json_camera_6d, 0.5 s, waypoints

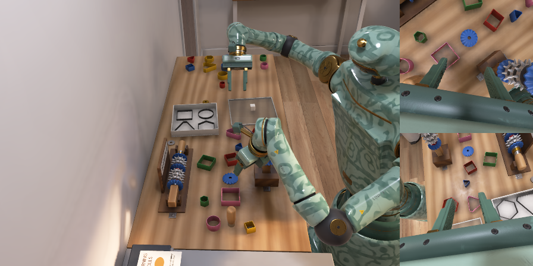R 142 -172 1403, 0 100 -4, -100 0 8, 45. L 148 105 1169, -18 52 84, 81 -41 42, 70. Base. Camera 937, -6 -79 -61
{"right": {"position": [0.142, -0.172, 1.403], "rotation": [-0.078, -0.043, -0.996, -0.997, 0.000, 0.078], "gripper": 0.045}, "left": {"position": [0.148, 0.105, 1.169], "rotation": [-0.564, -0.751, 0.344, 0.807, -0.413, 0.422], "gripper": 0.070}, "base": [0.000, 0.000, 0.000]}

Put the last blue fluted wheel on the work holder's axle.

{"right": {"position": [0.142, -0.172, 1.403], "rotation": [-0.078, -0.045, -0.996, -0.997, 0.001, 0.078], "gripper": 0.045}, "left": {"position": [0.109, 0.124, 1.288], "rotation": [-0.507, -0.744, 0.436, 0.854, -0.365, 0.370], "gripper": 0.070}, "base": [0.000, 0.000, 0.000]}
